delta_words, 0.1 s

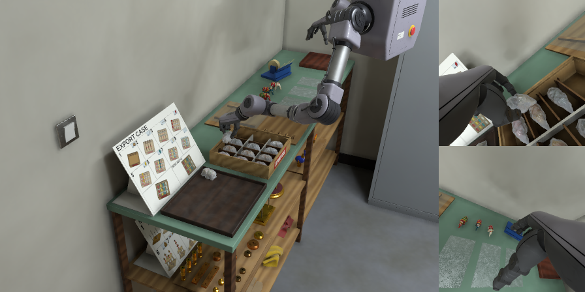R 527 736 2343, 0 100 0, -69 0 72, 96, tips 15 -12 123, 26 105 124, 5 106 125, -16 106 122, -40 102 103. L 36 963 1714, -11 99 5, 85 12 -51, 15, tips 14 -26 124, 22 -67 125, 5 -45 63, -12 -42 56, -28 -40 51. Base. Camera 1081, 0 51 86, 100 0 0

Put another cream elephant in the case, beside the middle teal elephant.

R right 0t500500500 L right 18 up 1 away 33 cw 19 tipright 1 close 15t504478493i498522493m500500500r500500500l500500500 B500500500
